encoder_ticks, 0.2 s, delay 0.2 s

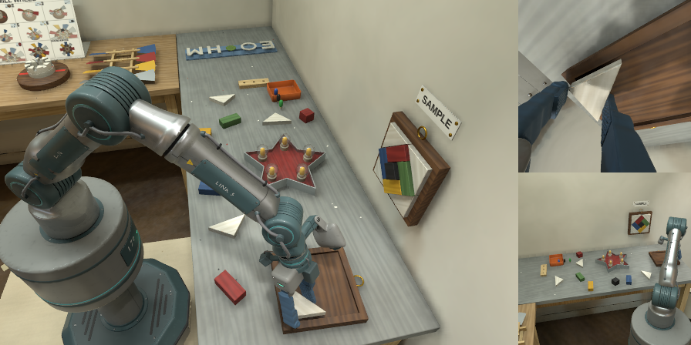R joints 23 41 86 -12 34 27, 666 -299 58, 25 -23 -94, 66 75 -1, 57. Torso joints 82. Base. Camera 526 -620 822, 6 70 -72, 100 -8 0
2309,2518,3029,1912,2434,2360,57,82,0,0,2048

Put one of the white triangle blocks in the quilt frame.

2306,2528,3030,1907,2424,2368,50,82,0,0,2048
